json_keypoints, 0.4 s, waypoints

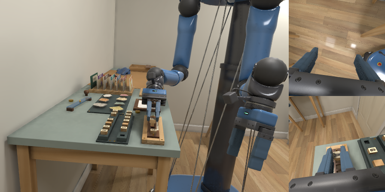R 484 123 81, 44 70 -57, 85 -53 0, 21. L 429 460 86, 31 9 -95, -45 -87 -23, 94. Base. Camera 896 736 348, -50 -83 -25, -86 50 7
{"right": {"points": [431.4, 39.6, 149.5, 466.5, 134.0, 81.2, 501.1, 112.4, 81.3]}, "left": {"points": [391.2, 449.7, 199.3, 403.5, 410.8, 72.9, 454.3, 509.5, 98.9]}, "base": [0.0, 0.0, 0.000]}

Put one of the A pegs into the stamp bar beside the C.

{"right": {"points": [426.6, 42.8, 135.7, 470.2, 131.9, 67.5, 487.2, 121.3, 67.5]}, "left": {"points": [391.7, 449.7, 199.0, 403.9, 410.9, 72.6, 454.7, 509.5, 98.6]}, "base": [0.1, 0.1, 0.000]}
